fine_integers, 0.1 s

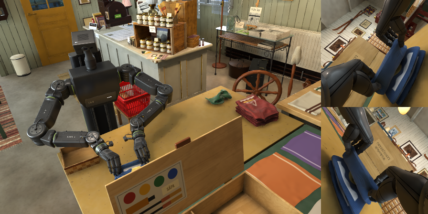R 666 -82 77, 61 1 -79, 72 40 57, 3, tips 13 31 104, 18 47 107, 2 46 108, -11 40 103, -23 40 92. L 666 40 77, 61 0 -79, -73 39 -56, 3, tips 13 -31 104, 18 -47 107, 2 -45 107, -11 -40 103, -23 -40 92. Base. Camera 1495 -213 888, -78 35 -52, 45 89 -8
66611,-8190,7744,13971,21321,4869,346,1263,3054,10403,1849,4717,10691,164,4605,10796,-1131,3999,10325,-2285,4028,9200,66647,4009,7734,-14030,21269,-4820,271,1330,-3053,10358,1801,-4658,10673,199,-4511,10701,-1123,-4026,10295,-2341,-3969,9205,0,0,0

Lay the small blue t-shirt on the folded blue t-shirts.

66030,-8327,7216,13884,21191,4948,0,1869,6984,7992,1460,1796,9136,510,2794,9774,-1082,3835,10247,-2276,4025,9200,65990,4009,7208,-13954,21143,-4926,0,1905,-6864,7963,1512,-1821,9162,456,-2936,9795,-1058,-3791,10187,-2337,-4017,9202,-7,2,0
